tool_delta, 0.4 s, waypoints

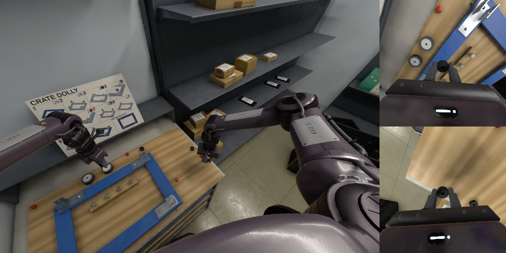R 98 720 401, -1 100 1, -97 -1 26, 29. L -420 620 324, 0 100 0, 94 0 -35, 28. Base. Camera 791, 0 74 67, 100 0 0

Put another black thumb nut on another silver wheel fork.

R550527442500500456471 L477488510500500440472 B500500500
